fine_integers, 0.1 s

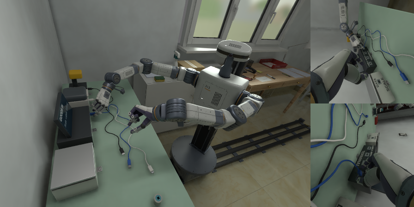R 755 -403 54, 63 -28 -72, 42 91 1, 18, tips 15 24 124, 15 69 125, 7 44 70, -10 41 61, -22 40 56. L 749 -90 169, 64 -30 -71, 42 91 0, 17, tips 15 -25 124, 15 -69 125, 6 -44 74, -10 -40 66, -22 -39 59. Base. Camera 1059 264 638, -64 -51 -58, -68 73 11
75530,-40339,5434,5126,23257,-1939,1759,1538,2409,12440,1520,6938,12538,658,4399,7030,-993,4139,6110,-2175,3951,5578,74938,-9003,16911,5083,23105,-2174,1679,1496,-2461,12412,1538,-6910,12544,617,-4369,7435,-994,-4009,6578,-2171,-3889,5928,0,0,0

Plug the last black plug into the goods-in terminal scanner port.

73719,-40521,7634,5023,23276,-1897,1729,1516,2418,12446,1492,6877,12607,655,4357,7343,-993,4134,6293,-2175,3951,5778,74911,-9000,16932,5083,23102,-2174,1660,1482,-2473,12412,1496,-6879,12546,584,-4376,7360,-1008,-4060,6603,-2106,-3883,5979,6,-2,0
